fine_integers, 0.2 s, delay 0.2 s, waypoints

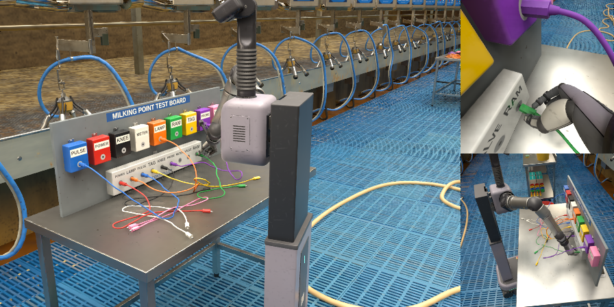R 448 -521 873, 72 11 -69, -26 -88 -41, 7, tips 14 27 104, 13 55 106, 5 38 53, -8 36 47. Base. Camera -413 1398 1530, 33 -90 -30, -94 -35 0
44790,-52129,87302,-25818,5889,-10633,698,1405,2677,10385,1302,5500,10562,530,3771,5258,-833,3612,4657,0,0,0

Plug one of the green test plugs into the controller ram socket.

43556,-52030,87115,-25822,5718,-10590,792,1385,2544,10378,1311,5488,10560,527,3779,5260,-833,3612,4757,-20,-51,-4
